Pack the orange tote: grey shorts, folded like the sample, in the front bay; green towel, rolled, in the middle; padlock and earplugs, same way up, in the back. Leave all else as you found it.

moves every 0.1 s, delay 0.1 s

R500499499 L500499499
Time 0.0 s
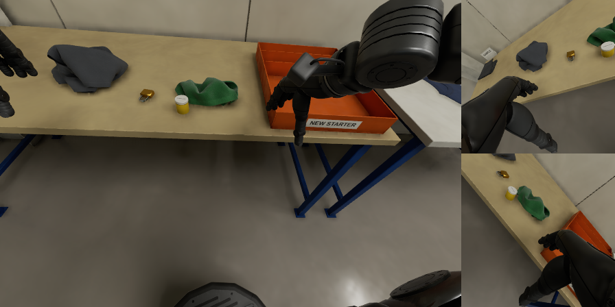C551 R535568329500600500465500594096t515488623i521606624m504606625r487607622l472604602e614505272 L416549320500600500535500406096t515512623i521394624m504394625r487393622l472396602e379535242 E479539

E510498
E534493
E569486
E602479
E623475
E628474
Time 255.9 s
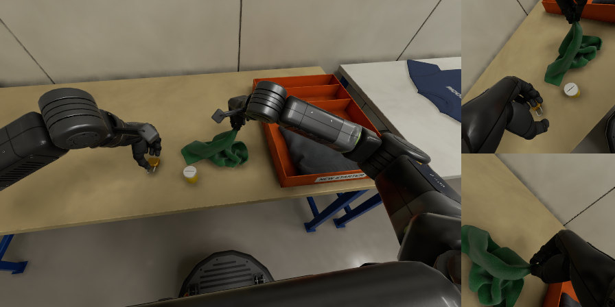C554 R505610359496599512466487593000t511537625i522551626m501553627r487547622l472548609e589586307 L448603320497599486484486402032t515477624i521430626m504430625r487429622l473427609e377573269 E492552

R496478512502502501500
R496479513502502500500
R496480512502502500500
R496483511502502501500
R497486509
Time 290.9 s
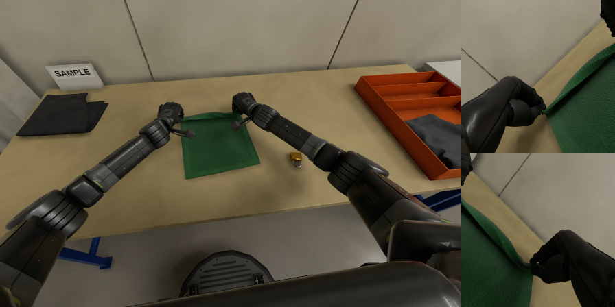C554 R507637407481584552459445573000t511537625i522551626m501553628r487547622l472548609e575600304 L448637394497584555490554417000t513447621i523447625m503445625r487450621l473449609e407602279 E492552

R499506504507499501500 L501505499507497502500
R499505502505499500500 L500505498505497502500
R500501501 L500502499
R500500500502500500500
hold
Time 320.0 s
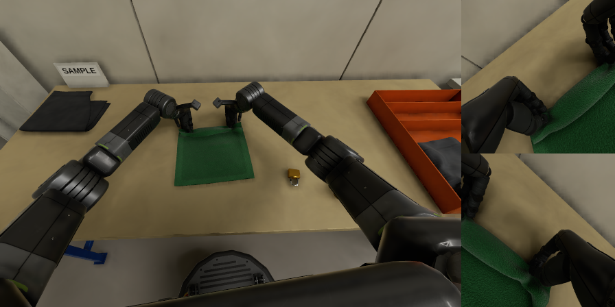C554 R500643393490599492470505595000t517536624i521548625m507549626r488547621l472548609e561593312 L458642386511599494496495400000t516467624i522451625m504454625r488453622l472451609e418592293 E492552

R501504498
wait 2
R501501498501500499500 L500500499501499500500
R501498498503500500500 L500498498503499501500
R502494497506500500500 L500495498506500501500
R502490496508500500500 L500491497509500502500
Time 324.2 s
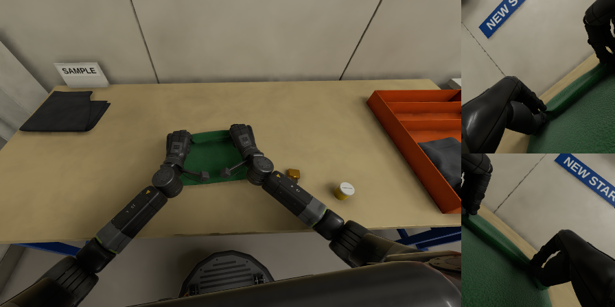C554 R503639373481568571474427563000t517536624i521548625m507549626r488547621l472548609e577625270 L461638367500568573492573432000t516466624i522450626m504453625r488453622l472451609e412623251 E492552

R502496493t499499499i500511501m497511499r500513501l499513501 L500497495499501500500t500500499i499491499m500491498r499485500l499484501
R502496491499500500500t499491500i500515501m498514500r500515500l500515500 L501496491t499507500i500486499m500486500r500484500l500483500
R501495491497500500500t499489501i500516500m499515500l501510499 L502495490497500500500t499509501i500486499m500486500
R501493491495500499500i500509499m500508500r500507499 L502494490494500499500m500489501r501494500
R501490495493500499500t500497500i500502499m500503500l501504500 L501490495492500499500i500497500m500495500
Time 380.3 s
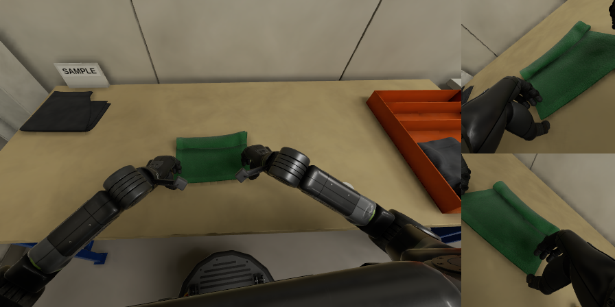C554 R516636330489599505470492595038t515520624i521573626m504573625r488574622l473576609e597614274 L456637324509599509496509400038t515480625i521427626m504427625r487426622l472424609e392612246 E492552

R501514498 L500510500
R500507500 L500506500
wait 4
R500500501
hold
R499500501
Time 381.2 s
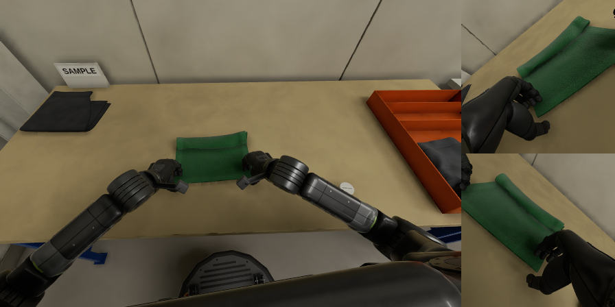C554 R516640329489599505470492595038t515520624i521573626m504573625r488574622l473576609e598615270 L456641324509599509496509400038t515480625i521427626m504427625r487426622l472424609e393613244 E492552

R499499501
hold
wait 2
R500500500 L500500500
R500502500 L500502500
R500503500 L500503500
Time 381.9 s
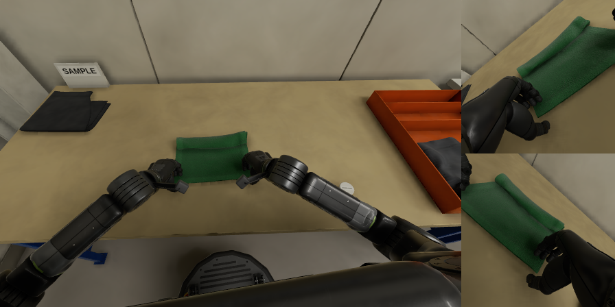C554 R516641330489599505470492595038t515520624i521573626m504573625r488574622l473576609e598615270 L456641324509599509496509400038t515480625i521427626m504427625r487426622l472424609e393613244 E492552

R500504500 L501504501
R499504500 L501503501
R499504500 L500503501
R500503501 L500503500
R500503501 L500504500
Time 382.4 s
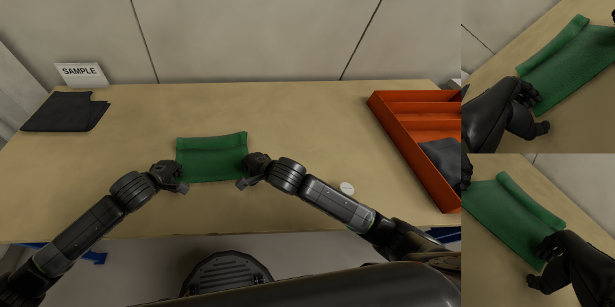C554 R516643330489599505470492595038t515520624i521573626m504573625r488574622l473576609e598615269 L456643324509599509496509400038t515480625i521427626m504427625r487426622l472424609e393614244 E492552

R500504500 L501504500
R499504500 L500504500
hold
R500504501500500500500m499501501 L500504501
hold
hold
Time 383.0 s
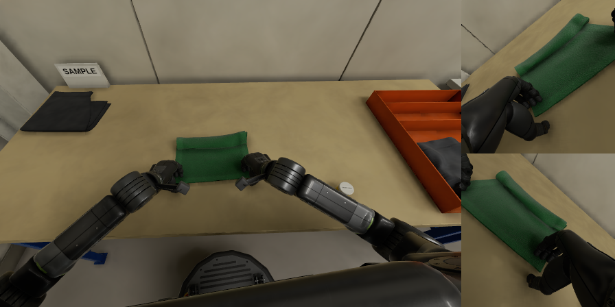C554 R516643330488599505470491595037t515521624i521573626m504573625r488574622l473576609e598615270 L456643325509599509496509400038t515480624i521427626m504427625r487426622l472424609e393614244 E492552

Rt501499501
R500504501499500499500 L500504501498500500500
R500505501497499499500 L500504501496500500500
L500504501496500499500
R500504501497500499500 L500503501497500499500t501501500
Lm500499501
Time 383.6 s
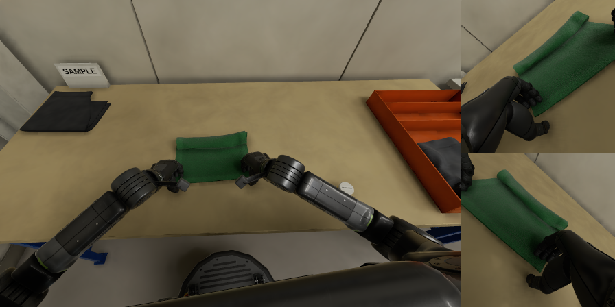C554 R516643330489599503469494595037t515520625i521573626m504573625r488574622l473576609e597615271 L456643325510599505496505400038t515480624i521427626m504427625r487426622l472424609e394614245 E492552

L500504500
Rm500502501 L500504500499500500500
hold
Rm501502501 Li501500499
Ri501501499 Lm500498501
hold
Rt500506500i500495500m500496501r500495500l500494500 Lt500495500i500503500m500504501r500505500l500505500
Ri500496501
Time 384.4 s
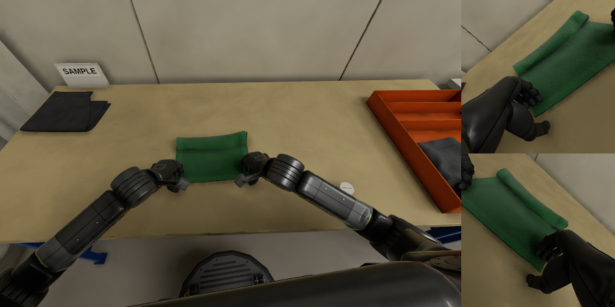C554 R516643331490599502470495595038t515520625i521573625m504573625r488574622l473576609e597615271 L456643325510599504496505400038t515480624i522427625m504428625r487426622l472424609e394614246 E492552

Rt500507499m500495500r500495500 Lr500505500l500505500
Rt500506500i500494500m500495500r500494500l500495500 Lt500496500i500503500m500505500r500505500l500505500
Rt500505500i500493500m500495500r500495500l500495500 Lt500496500i500503500m500499500r500505500l500505500
R501503498t500504500m500495500r500494500l500495500 Li500503500m500499500r500505500l500505500
Rt500505500i500493500m500496501r500494500l500495500 Lt500496500i500504500r500505500l500505500
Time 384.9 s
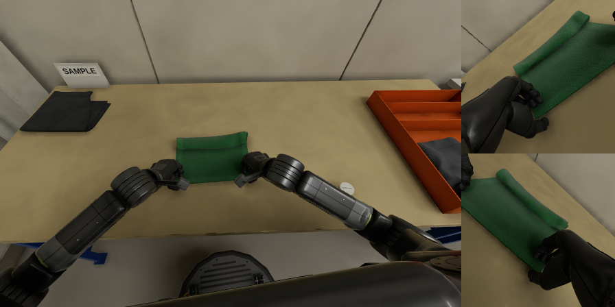C554 R516643331490599502469495595022t515529625i521565626m504567625r488565622l472567609e597615271 L456643325510599504496505400027t515473624i521431625m504431625r487435622l472433609e394614246 E492552

Rt500505500i500493500m500496501r500494500l500495500 Lt500496500r500505500l500505500
Ri500492499m500496500r500494500l500495500 Lt500496500i500504500m500499501r500505500l501505500
R500504499t500505500i500492499m500495500r500494500l500495500 Lt499496500i500504500r500505500l501505500
Rt500506499i500492499m500495500r500494500l500495500 Lt499496500i500504500r500505500l500505500
R501505499t500507499m499500500r500494500l500495500 Lt500496500i500505500m500498501r500505500l500505500
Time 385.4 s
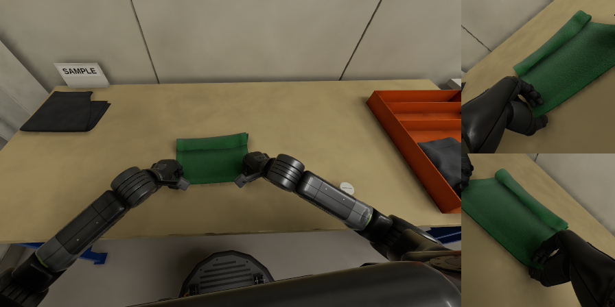C554 R516643331490599502469495595010t516534625i521556626m504562625r488556622l472559609e597615271 L456643325510599504496505400021t515468624i521435626m504431624r487442622l473440609e394614246 E492552

Rt499507499i500494499r500494499l500495500 Lt500496500i500506500r500505500l500505500
R501505499t499502499i500494499m500501500r500494499l500495500 Lt500496500i500506500r500505500l500505500
R501504499l500495500 Lt500496500r500505500l500505500
Rt500506498i499497499r500502500l501500500 Lt500496500i499502499r500505500l500505500
Rt501516495i498493497m500497499 Lt500495500r500504500
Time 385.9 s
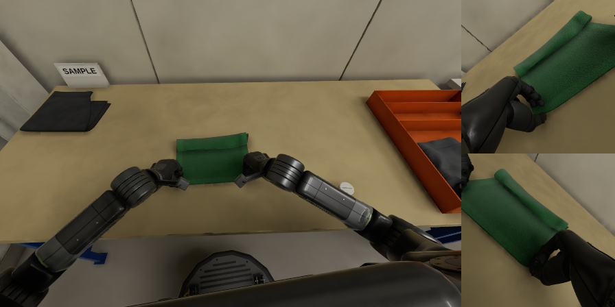C554 R516643331490599502469495595004t515537624i522550626m504562625r487548621l472552609e597615271 L456643325510599505496505400014t515463625i522437627m504431624r487450622l472448609e394614246 E492552

R501505499499500500500t502524491i498490495m500495498 Lt500495500
Rt503525489i499489495m500493498r500501500 Lt500494500
Lt500493500
Rt505523490r500499500l500499500
Lt500494497i500505498m500500501r500487500l500493500
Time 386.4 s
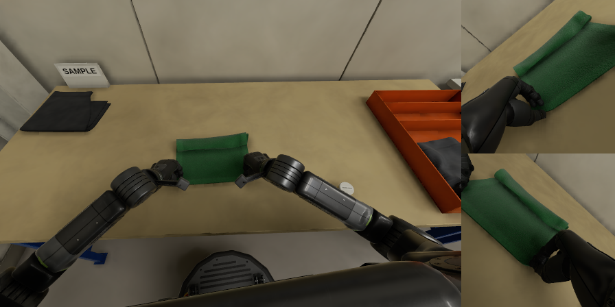C554 R516644331489599502469494595000t512550620i522545624m504559623r487551621l473554609e597615271 L456643325510599504496505400010t515458626i521436626m504430624r487453622l472451609e394614246 E492552

Rt505515493m500496499r500499500l500498500 Lt501483494i500512497m500505500r500489500l500489500
Rr500499500 Lt502475489i499517495m500507499
R501504499i497491496 L500505499t503476489i499516495m500508498
R501505499
hold
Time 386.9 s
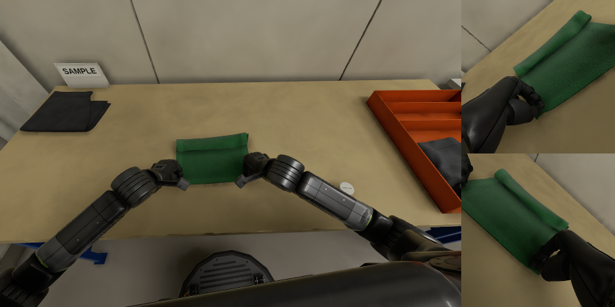C554 R516644330489599502469494595000t512551620i522546624m504559623r487550621l473552609e597615271 L456644325510599504496505400000t512446622i521442625m504435624r487442622l472440609e394614246 E492552

Ri498490495 Lt505484492
R501504500 Lm500502500
hold
hold
R501505499
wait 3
R501504499
hold
hold
R501503500t506511495i499494497m500497500r500502500l499502500 L499503499t505489494i499510496m500501500r500498500l500499500
R501502500t505495501i500507501m500503501r500509501l498510501 L499502499t504506501i500501499m500498501r500493500l500494500
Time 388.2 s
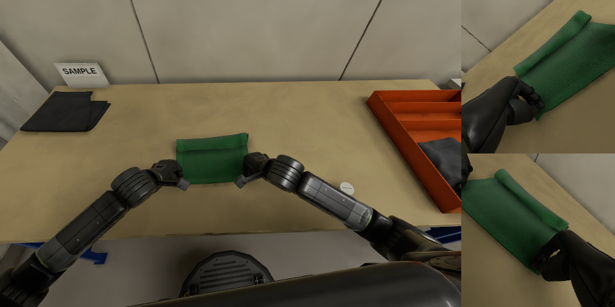C554 R516644330489599502469494595000t511551620i521545624m504559623r487550621l473552609e597615271 L456644325510599504496505400000t512445621i521442625m504436624r487442622l472440609e394614246 E492552

R502500500t504477504i501520502m500510502r500517501l499517501 L499500500t503525503i500490500m500494501r500491500l500491500
R502497500t504472504i501524502r500520501l500516500 L498497500t503529504i500487501m500493502r500491500l500491500
R502495501t504473505m500513502r500516499 L498495501t503528502i500485501m500492502r500491500l501491500
R500494501t502484501i500515500m500511501l501508499 L499494502t501523500m499494501
R499493503499500498500t500494500i499506500m500507500r500503499 L501494504499500502500t500509500i500497500
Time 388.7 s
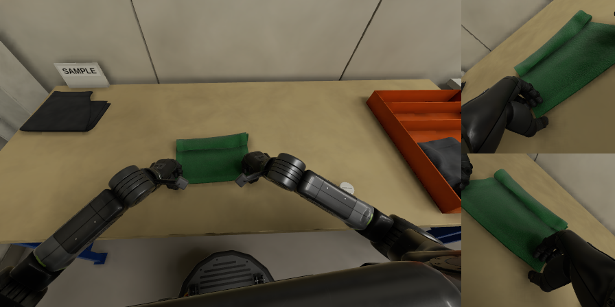C554 R516642330490599501469495595029t515525625i522568626m504570625r487572622l472570609e597615271 L456642325510599503496504400032t516475625i521428626m504428625r487430622l472428609e393613246 E492552

R497494504499500496500t500498500i500502500m500501500 L503494505498500504500t499501500i500501500m499500500l500499500
R496496505499500495500m500497500r500499500 L503496506498500505500m500501500
R495498505499500495500i500499500 L503498507498500505500
R496499506 L503500507
R496501505500500498500 L502500507
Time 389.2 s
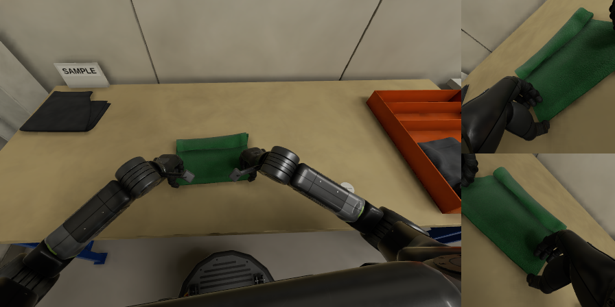C554 R515640332496600500469499595036t515521625i521572625m504572625r487572621l472574609e593615276 L457640327503600500496501400036t515479624i521428625m504427625r487427622l473426609e396613251 E492552

R498503504 L501502505500500501500
R499504502 L501504504
R499503501 L500504503
R499503501 L500503502
hold
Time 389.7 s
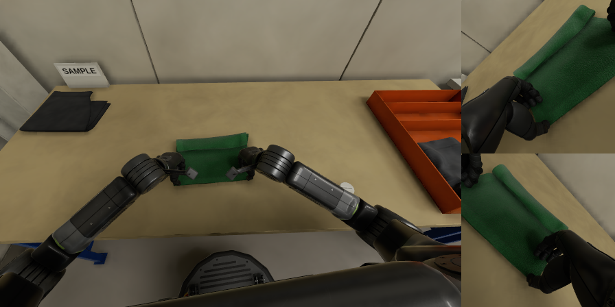C554 R514642334498600500469499595035t515521625i521572625m504572625r487572621l472574609e591616277 L457642330502600500496500400036t515479624i521428625m504427625r487427622l473426609e398614254 E492552

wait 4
R500500499
hold
hold
R501499499
hold
hold
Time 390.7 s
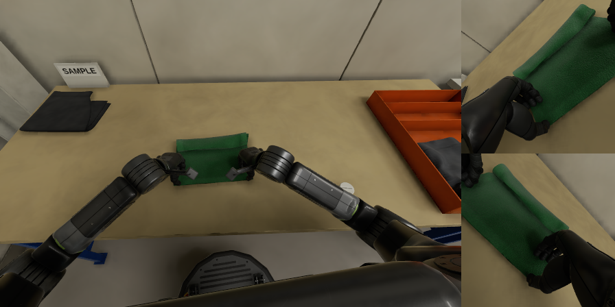C554 R514642334498600500469499595035t515521625i521572625m504572625r487572621l472574609e591616277 L457642330502600500496500400036t515479624i521428625m504428625r487427622l473426609e398614254 E492552

hold
R500500500 L500500500
R500502500 L500502500
R499503500 L500503500
R499504500 L500503500
R500504500 L500504499
Lt500499500
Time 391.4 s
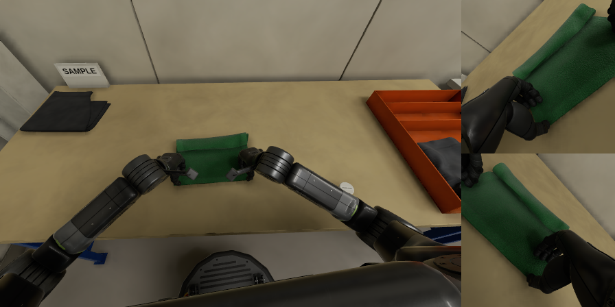C554 R514643334497600500469499595035t515521625i521571625m504571625r487572621l472574609e591616277 L457643330502600501496501400036t515479624i521428625m504428625r487427622l473426609e398614254 E492552

Rm500501500 Lm501500500
R500504500
Rt501501500 L500504500
hold
Lm500500501
hold
Rm500501501
Lt500499500
hold
Rt501503500i500497500m500498501r500498500l500497500 Lt500497500i500503500m500503500r500503500l500502500
R500503500t500505500i500495500m500496500r500496500l500495500 Lt500495500i500505500m500505500r500506500l500504500
Rm500495500l500495500 Li500505500l500504500
Rt500505500i500495500m500495500r500496500l500495500 Lt500495500i500505500m500505500r500506500l500505500
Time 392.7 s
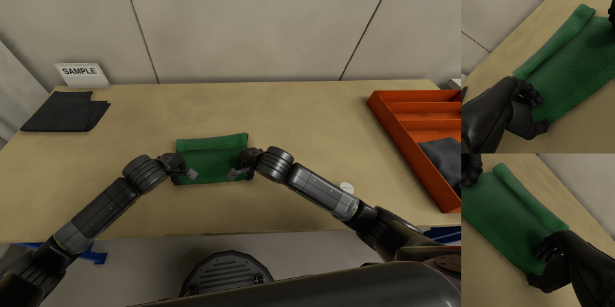C554 R514643334497600500469499595030t515524625i521569626m504570625r487570621l472571609e591616277 L457643330502600501496501400031t515477624i521431625m504431625r487431622l473428609e398614254 E492552

Rt500505500i500494500m500495500r500496500l500495500 L500503499t500495500i500505500m500505500r500506500l500505500
R500504499t500505500m500495500r500496500l500495500 Lt500495500i500506500m500505500r500506500l500505500
Rt500505500i500494500m500495500r500496500l500495500 Lt500495500i500506500m500505500r500506500l500505500
Rt500505500i500494500m500495501r500496500l500495500 L500504500t500495500i500506500m500505500r500506500l500506500
Rt501505500i500494500r500496500l500495500 Lt500494500i500506500m500505500r500506500l500506500
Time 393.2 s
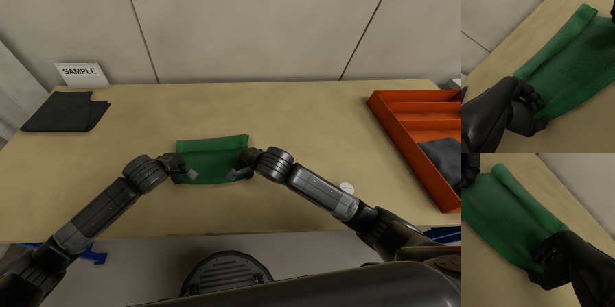C554 R514643334497600501469499595018t514529625i521562626m504563625r487564621l472563609e591616277 L457643330502600501496501400019t515472625i521438626m504438625r487440622l472436609e398614254 E492552

Rt501506500i500493500m500495500r500496500l500495500 Lt500494499i500507499m500505500r500506500l500506500
R500504500t500506500i500493500m500494500r500496500l500495500 Lt501494499i500507499m500505500r500506500l500506500
Rt500506500i500492499m500494500r500496500l501495500 Lt501494499i500507499m500505500r500506500l500506500
Rt500507500i500492499m500495500r500496500l501495500 Li500505500m500504500r500506500l500506500
R501504499t500508499i500492498m500494499r500496500l500495500 Lt500496500i500505499m500504500r500505499l501506500
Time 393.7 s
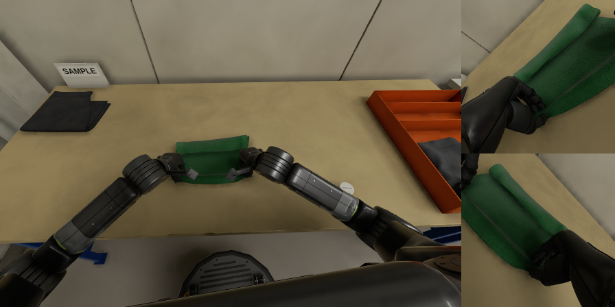C554 R514643334497600501469499595006t515534625i521554626m504555626r487558621l472556609e591616277 L457643330502600501496501400005t515466624i521446626m504445625r487449622l472445610e398614254 E492552

Rt500504499i500494499m500494500r500496500l500495500 Lt500495500i500506499m500505500l501505500
R501504500i500497499m500493499r500496500l500495500 Lt500494500i500506499
Rt501513496i499493497m500497498r500492500 Lt500496499i499503499m500501499
R501504499t502524493i499489496m500496497 Lt501485496i498508497m500504498
Rt503533488i498485494m501494496 Lt502475491i498513495m500507497
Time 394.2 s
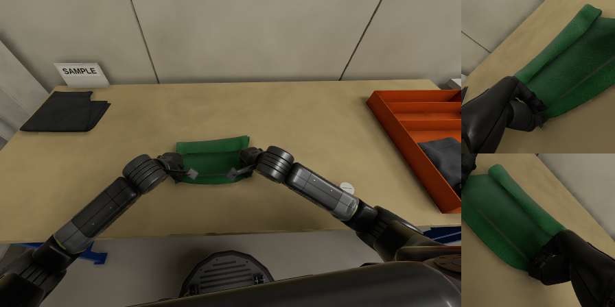C554 R514643334497600501469499595003t515533626i521551626m504552626r487550622l472549609e591616277 L457643330502600501496501400003t515466625i521449626m504447626r487453621l473451610e398614254 E492552

Rt504534486i498484493m501493496 L499504498t503469487i498516493m500509496
Rt504533486m501492496
Rt504533486 Lt503470487
Lm501508496
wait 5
L501504500
hold
hold
hold
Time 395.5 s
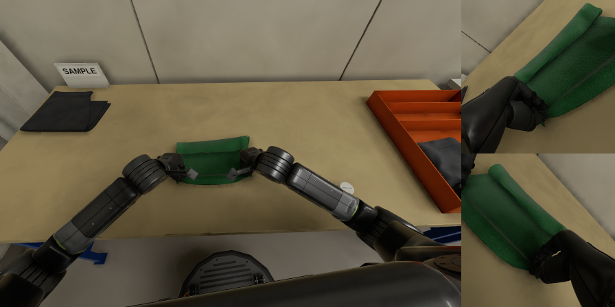C554 R514643334497600500469499595002t515536626i521552626m504554626r487547621l472548609e591616277 L457643330502600501496501400000t517463625i525450626m503449625r487453621l473451610e398614254 E492552

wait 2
R500498501500500500500 L500498500500500500500
R500491501501500500500 L501491500501500500500
R499481502502500500500 L501481500503500500500
R499472502504501501500 L501472501504500500500
R499466503504500501500 L501466501504500500500i494516493
R500463503504500501500 L501463501504500500500
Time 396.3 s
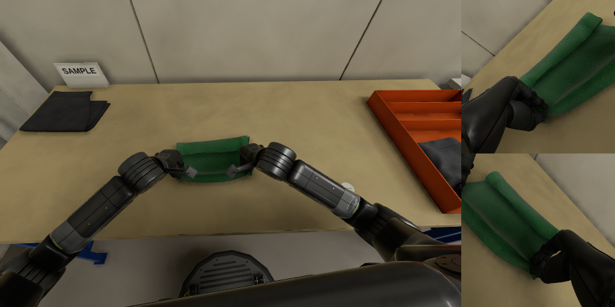C554 R514636334497600503470496595002t515536626i521553626m504554626r487547621l472548609e591615278 L457636330502600504496504400000t517462625i525449626m503450625r487453621l473451610e398613254 E492552

R500463503504500500500 L501463501504500501500
R500463503504500500500 L500463501504500501500
R500463503504500500500 L501463501504500501500
R501463503504500501500 L501463501504500501500
R501463503504500501500 L500463501504500501500
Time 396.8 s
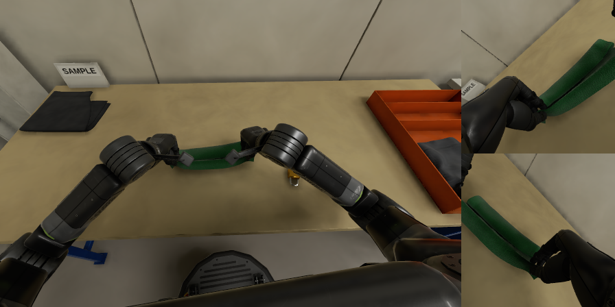C554 R514618336496599510470489595002t515537626i521553626m504554626r487547621l472548609e588612286 L458618331501599511496511401000t516462625i523448626m503450625r487453621l473451610e399610262 E492552

R501462503504500501500e493486521 L500462501503500500500e501486521
R500463502503500500500 L501463501503500500500
R500463502503500500500 L501463501504500500500
R500463502503500500500 L500463500504500501500
R500463501504500500500 L500463500503500501500
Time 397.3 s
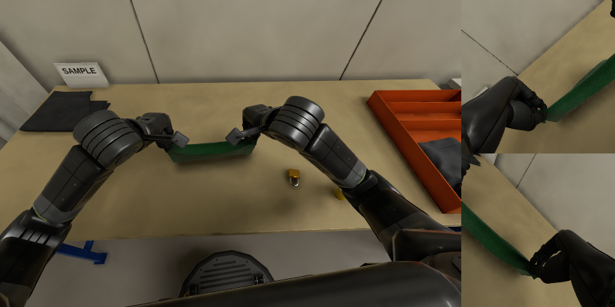C554 R514599338495598517470483594002t515537626i521553626m504555626r487547621l472548609e584605296 L458599332501598518496518402000t516462625i523448626m503450625r487453621l473451610e400604272 E492552

R501462501504500501500e498473523 L501462500503500501500e502478523
R501463501503500501500e507463524 L501463500503500500500e494469522
R501463502503500500500e511457524 L501463500503500500500e488461520
R500462502503500500500e510456521 L500463500503500501500e486457518
R500462501503500500500e510456517 L500462500503500501500e486456516
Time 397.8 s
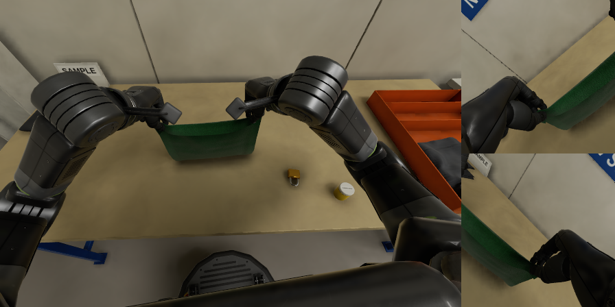C554 R514580339495597523470477593002t515537626i521553626m504555627r487547621l472548609e584590308 L458580332500597523496523403000t516462625i523448626m503450625r487453621l473451610e399590283 E492552

R501463500503500501500e510456514 L500463499503500500500e487455512
R501465500503500501500e511457510 L501465499503500500500e488456509
R501468500503499501500e511460506 L501468499503500500500e489459504
R501474500e510465503 L500474499e490465501
R501481500501500500500e509473501 L500481499501501500500e491473499
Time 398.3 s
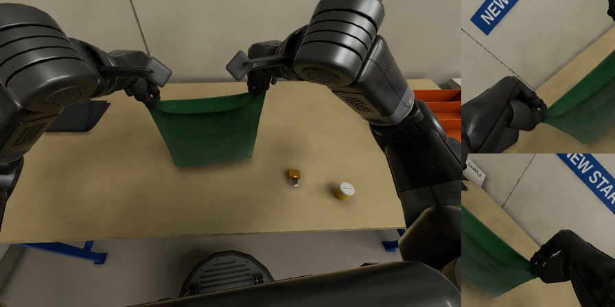C554 R514563340494596528470471591002t515537626i521553627m504555627r487547621l472548609e589568314 L458563333499596529496529404000t516462625i523448626m503450625r487453621l473451610e393568289 E492552

R500490500e505485500 L500490499e495485499
L500495499501500500500
hold
hold
hold
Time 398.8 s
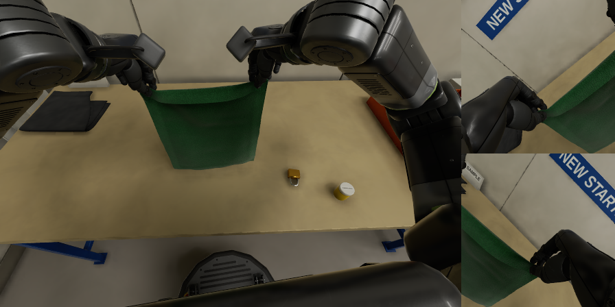C554 R514558341494596529470471591002t515537626i521553627m504555627r487547621l472548609e591560315 L458558333499595530495530405000t516462625i523448626m503450625r487453621l473451610e391560289 E492552

hold
hold
R500498497 L500499498
hold
R500498498501500500500
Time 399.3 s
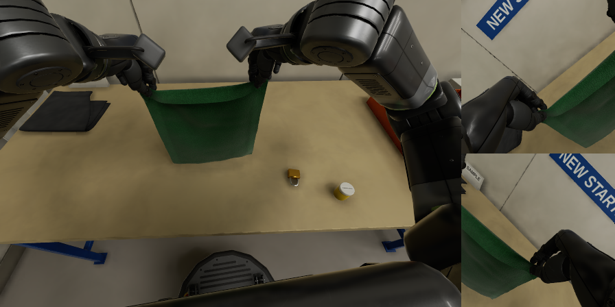C554 R514558341494596529470471591002t515537626i521553627m504555627r487547621l472548609e591560315 L458558333499595530495530405000t516462625i523448626m503450625r487453621l473451610e391560289 E492552

hold
hold
hold
hold
hold
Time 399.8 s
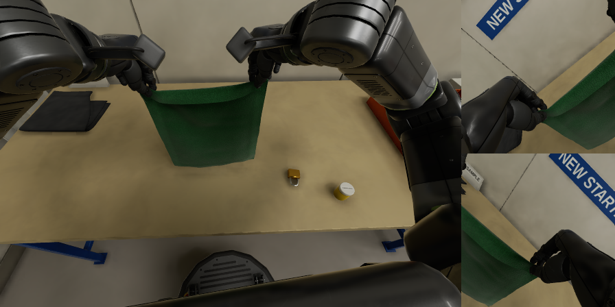C554 R514558341494595529470470591002t515537626i521553627m504555627r487547621l472548609e591560315 L458558333499595530495530405000t516462625i523448626m503450625r487453621l473451610e391560289 E492552

hold
hold
hold
hold
hold
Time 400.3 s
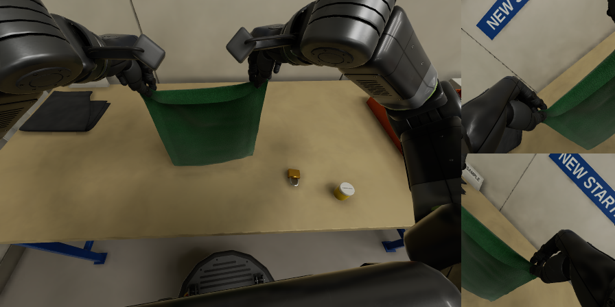C554 R514558341494595529470470591002t515537626i521553627m504555627r487547621l472548609e591560315 L458558333499595530495530405000t516462625i523448626m503450625r487453621l473451610e391560289 E492552

hold
hold
hold
hold
hold
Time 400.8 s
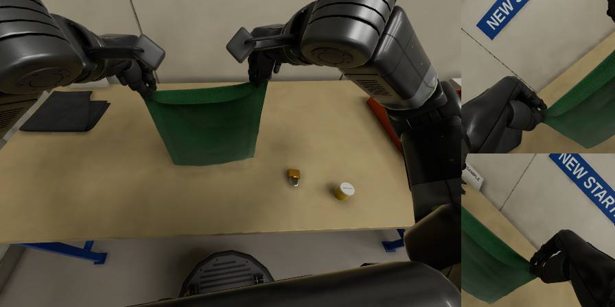C554 R514558341494595529470470591002t515537626i521553627m504555627r487547621l472548609e591560315 L458558333499595530495530405000t516462625i523448626m503450625r487453621l473451610e391560289 E492552

hold
hold
hold
hold
hold
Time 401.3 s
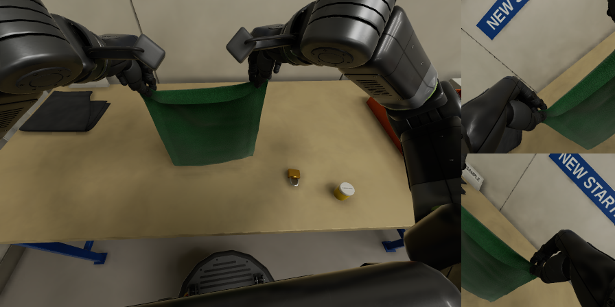C554 R514558341494595529470470591002t515537626i521553627m504555627r487547621l472548609e591560315 L458558333499595530495530405000t516462625i523448626m503450625r487453621l473451610e391560289 E492552

hold
R500505502e507498497 L499504502e495497496
R500512506e513498494 L499510506e492496493
R500519512501500501500e513505492 L498518512e491503491
R499523517 L498523517501500500500
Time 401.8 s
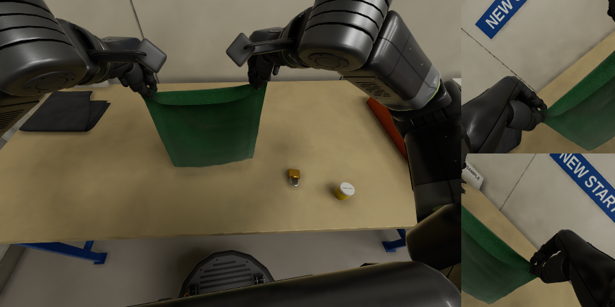C554 R514560342494595529470470591002t515537626i521553627m504555627r487547621l472548609e593560314 L458560334498595530496530405000t516462625i523448626m503450625r487453621l473451610e389560287 E492552

R498528522 L497527522
R497529525501500500500 L496529525502500500500
R496529526 L495529526
R496528526502500500500e499522495 L496529526
R496529526 L496529525501500500500e503521496
